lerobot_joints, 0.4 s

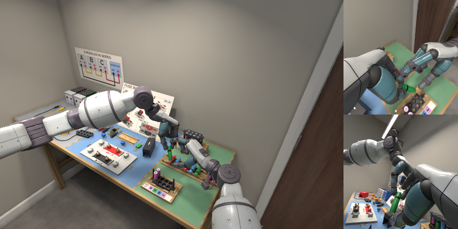R joints 42 27 -33 86 121 -47 -57, 709 17 1052, 3 84 -54, 42 48 77, 55, tips 21 6 154, 22 109 155, 9 54 89. L joints 68 35 -54 92 71 -75 32, 725 58 1065, -33 -27 -91, -90 38 22, 4, tips 21 -39 153, 24 -71 155, 9 -55 79. Torso joints 558. Base. Camera 144 -287 1622, 75 44 -50, 52 -85 4
{"right_j1.pos": 42.0, "right_j2.pos": 27.0, "right_j3.pos": -33.0, "right_j4.pos": 85.7, "right_j5.pos": 121.3, "right_j6.pos": -47.3, "right_j7.pos": -57.3, "right_grip.pos": 47, "right_thumb_x.pos": 21.5, "right_thumb_y.pos": 5.9, "right_thumb_z.pos": 153.6, "right_index_x.pos": 21.8, "right_index_y.pos": 109.4, "right_index_z.pos": 154.9, "right_middle_x.pos": 8.7, "right_middle_y.pos": 53.8, "right_middle_z.pos": 88.6, "left_j1.pos": 68.3, "left_j2.pos": 34.8, "left_j3.pos": -54.3, "left_j4.pos": 91.8, "left_j5.pos": 71.0, "left_j6.pos": -75.2, "left_j7.pos": 32.2, "left_grip.pos": 4, "left_thumb_x.pos": 21.1, "left_thumb_y.pos": -38.5, "left_thumb_z.pos": 152.8, "left_index_x.pos": 24.1, "left_index_y.pos": -71.4, "left_index_z.pos": 155.2, "left_middle_x.pos": 9.0, "left_middle_y.pos": -55.3, "left_middle_z.pos": 78.9, "t1.pos": 558.1, "forward.pos": 0.0, "left.pos": 0.0, "turn_left.pos": 0.0}

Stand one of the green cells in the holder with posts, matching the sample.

{"right_j1.pos": 44.2, "right_j2.pos": 34.0, "right_j3.pos": -36.6, "right_j4.pos": 89.0, "right_j5.pos": 117.4, "right_j6.pos": -40.7, "right_j7.pos": -45.0, "right_grip.pos": 47, "right_thumb_x.pos": 21.5, "right_thumb_y.pos": 5.5, "right_thumb_z.pos": 153.6, "right_index_x.pos": 21.8, "right_index_y.pos": 109.9, "right_index_z.pos": 154.9, "right_middle_x.pos": 8.7, "right_middle_y.pos": 54.8, "right_middle_z.pos": 92.6, "left_j1.pos": 67.5, "left_j2.pos": 36.7, "left_j3.pos": -55.2, "left_j4.pos": 94.0, "left_j5.pos": 68.0, "left_j6.pos": -74.6, "left_j7.pos": 32.7, "left_grip.pos": 0, "left_thumb_x.pos": 22.4, "left_thumb_y.pos": -49.4, "left_thumb_z.pos": 149.5, "left_index_x.pos": 26.0, "left_index_y.pos": -58.4, "left_index_z.pos": 150.7, "left_middle_x.pos": 9.0, "left_middle_y.pos": -55.3, "left_middle_z.pos": 78.7, "t1.pos": 558.0, "forward.pos": 0.0, "left.pos": 0.1, "turn_left.pos": 0.0}
